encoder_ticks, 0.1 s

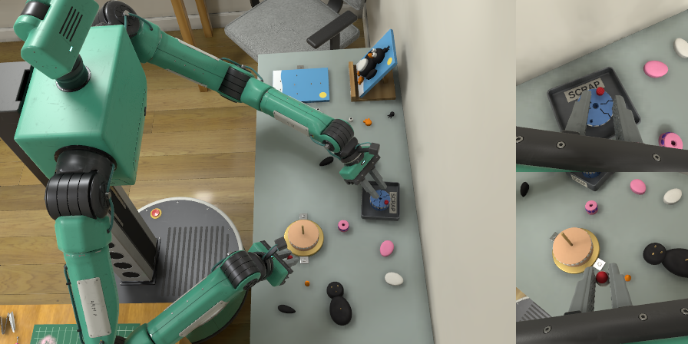R joints 1 48 -13 124 -126 64 -8, 512 -266 142, 50 43 -75, 66 -75 0, 17. L joints 43 6 -46 68 -147 53 0, 760 -41 79, 54 -44 -72, -63 -78 0, 28. Torso joints 727. Base. Camera 598 -815 1521, -11 50 -86, 99 2 -11
2065,2592,1903,3459,615,2775,1960,17,2532,2113,1529,2827,370,2649,2046,28,727,0,0,2048

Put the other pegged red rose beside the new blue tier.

2065,2592,1903,3459,615,2775,1959,0,2540,2097,1526,2783,375,2623,2032,28,727,0,0,2048
